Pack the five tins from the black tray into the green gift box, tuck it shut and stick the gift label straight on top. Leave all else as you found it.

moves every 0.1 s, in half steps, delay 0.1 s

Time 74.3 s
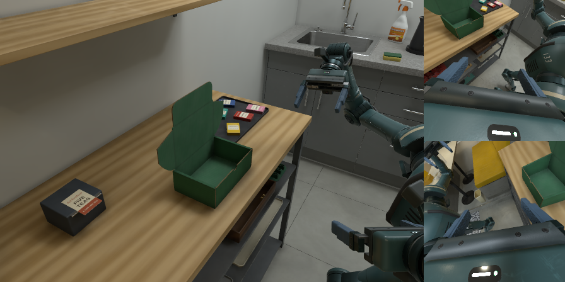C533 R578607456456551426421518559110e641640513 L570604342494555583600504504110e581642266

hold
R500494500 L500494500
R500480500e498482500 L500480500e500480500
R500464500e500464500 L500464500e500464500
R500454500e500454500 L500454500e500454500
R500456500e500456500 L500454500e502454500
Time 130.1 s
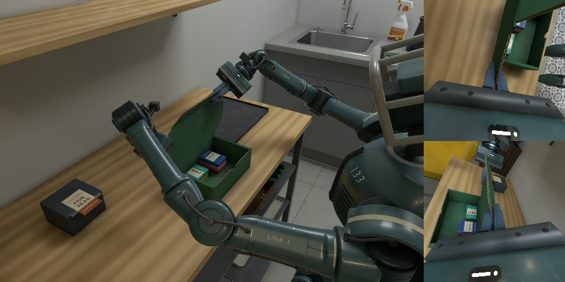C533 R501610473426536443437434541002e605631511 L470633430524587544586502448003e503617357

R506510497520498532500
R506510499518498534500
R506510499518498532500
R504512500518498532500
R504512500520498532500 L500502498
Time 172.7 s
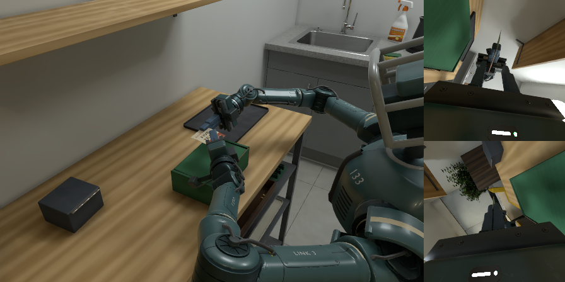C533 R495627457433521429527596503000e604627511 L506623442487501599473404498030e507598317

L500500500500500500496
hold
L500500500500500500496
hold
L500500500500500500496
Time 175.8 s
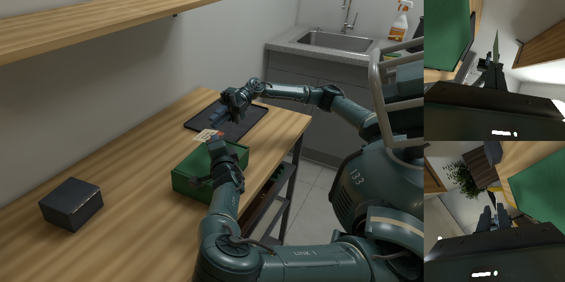C533 R503626466434524429521597513013e612627514 L506623443486502599474404498000e507597317

R505506509530492519500 L506512503494496501500
R503506506530492519500 L507518505492494501500e507468523
R503508506530490519500 L507520505492492501500e510460531
R503508508530490519500 L509520505490490503500e512462531
R503508508530490519497 L509520505490490503500
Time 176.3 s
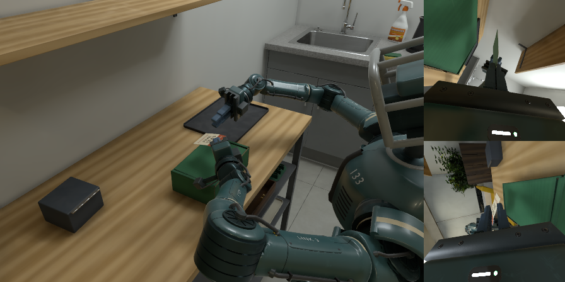C533 R504627468435532431504592539013e612626514 L508628444480509598475403503000e509589324

R503508506530492519500 L507520505490490501500
R501506508533492520500e504488502 L507522505490492501500e505480530
R501506508533492520500 L509522505490492503500e503486528
R503506508530490519500 L509522505488490501500e503488528
R503510508530490517500 L509522505488490501500
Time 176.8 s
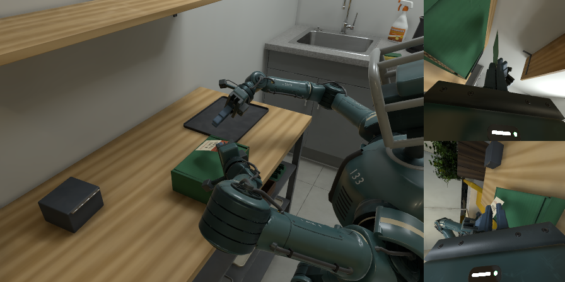C533 R505629470434540436484576563010e613625514 L510633445472517594476404511000e511584331

R501506510530492519503 L507518505492492501500
R501506508530492519500 L504514504494494501500e502498518
R503506508530490519497 L504510502496496502500e499502508
R503506508530490519496 Le498502504
R501506510531492521497 L500500500498500500500
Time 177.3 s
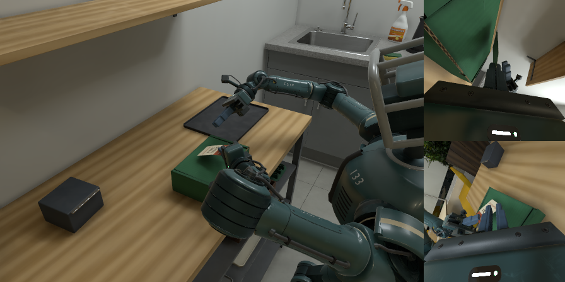C533 R505631472433546442466550580008e614624514 L511637446467522592477404514000e511583336

R501506508531492521500
R503506508530490519497
R501506508530490519500
R501506508530492519500
R501506508532492518500
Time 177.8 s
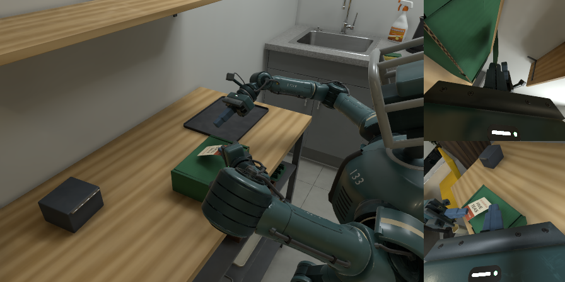C533 R506633474428549450453519586000e616624515 L511637446467522592477404515000e511582336

R498512498530496513500
R490522479523504503500
R484526464516512496500
R486526461509516493500
R491518471506512495500
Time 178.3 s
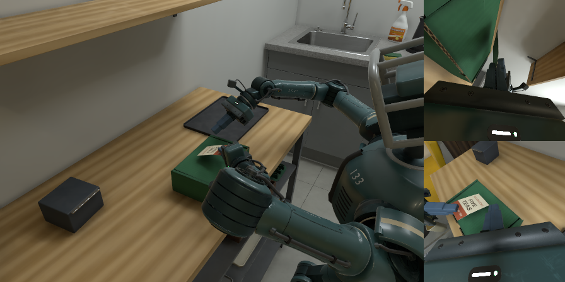C533 R503639468425557465458500591000e613622514 L511637446467522592477404515000e511582336

R494508487502506498500
hold
hold
hold
L500512504
R500502498 L499524510500498500500e483530514
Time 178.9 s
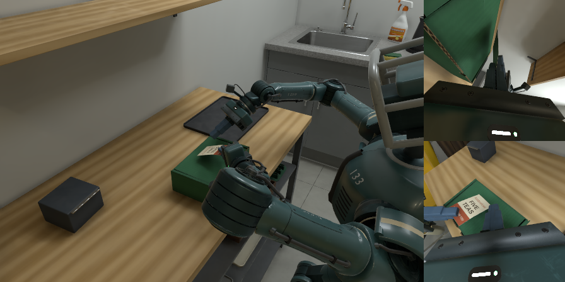C533 R502639467425557466459500591000e611621514 L511637446467522592477404515000e511583336

R492510487 L499532510e477544513
R482518470500500498500 L499530506500498500500
R473526455e465498490 L498522502
R470532449 L498514502
R480530464 L498508500
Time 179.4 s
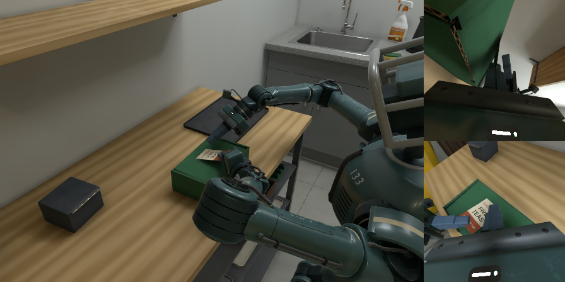C533 R498643460426558466459500591000e604621511 L511644448466522591476404515000e507590339

R490528483
R498518496
R500514500
hold
hold
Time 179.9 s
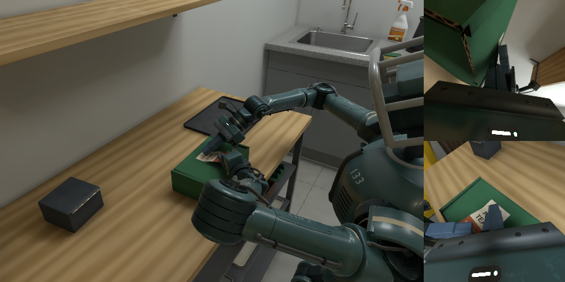C533 R496648456425557466459500591000e602623511 L510644448466522591476404515000e507591339

hold
L500500500500500500513
R500508502 L502500500
L509496495
L519492488500500500512
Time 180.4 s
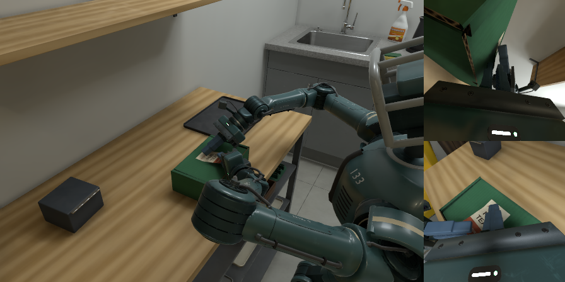C533 R496648456425557466459500591000e602623511 L511644447466522591476404514013e507590339

L523480471500506500500
R502508500 L515470458500512498520
R509508495 L496452444500520500500
R519508490 L480440432500528500530
R530508482 L471434425500532498500
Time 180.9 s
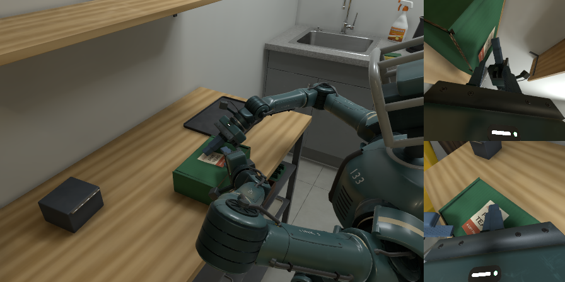C533 R498648455425557466459500591000e603623511 L512634435479522595479404517048e511589316

R538510478 L472436427500532498522
R544510477 L477448442500526500500
R544512477 L483464460500520500500
R536510482502502498500 L492482479
R525510487
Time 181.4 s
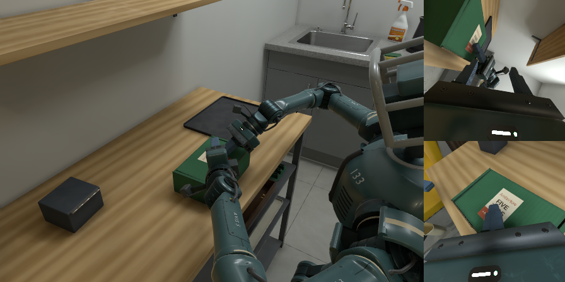C533 R508648449425557467459500591000e608624513 L507622421499522598482404521070e518597294

R513508494
hold
hold
hold
R502490502e500486502 L498490496
R507472505500500498517e506476501 L495476493e507496495
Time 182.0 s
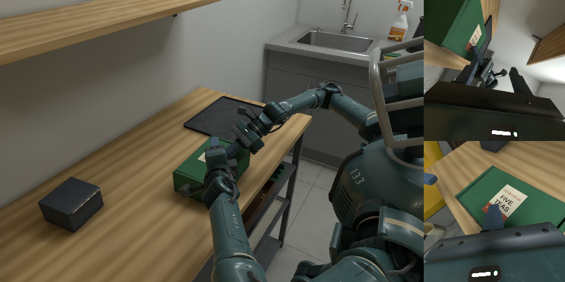C533 R510648448425557467460500591000e609623513 L507621421499522598482404521070e518597294

R521448526500502500500 L490456485e517484488
R540440550500504500538 L490446481
R552438569500506500500 L492452485
R557438576500506498540 L493468491
R559438576500506498535 L495484494
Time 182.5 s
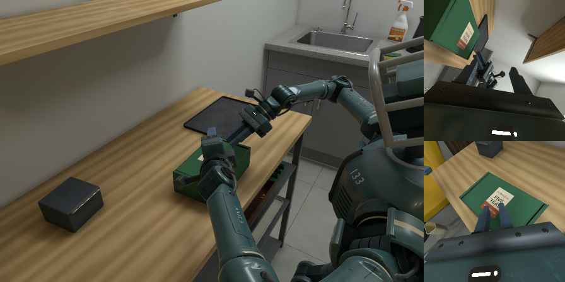C533 R519634459424557470463500593029e624617516 L505610418499522598482404521070e523593291

R559442574502506500536 L500494498
R547454561502506500500
R533466545
R517482524
hold
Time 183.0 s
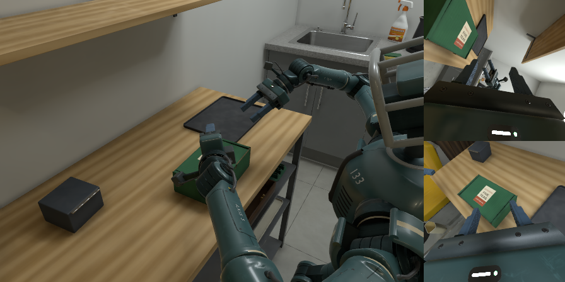C533 R531621475423558473467500594070e639616516 L504609417499522598482404521070e523592291

hold
hold
R500500500
hold
hold
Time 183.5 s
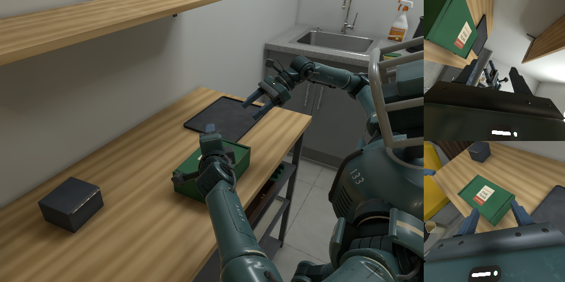C533 R532621476423558473467500594070e639616516 L504609417499522598482404521070e523592291

hold
hold
hold
hold
hold
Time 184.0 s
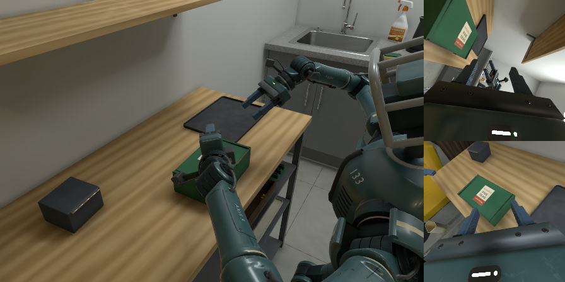C533 R532621476423558473467500594070e639616516 L504609417499522598482404521070e523592291

done
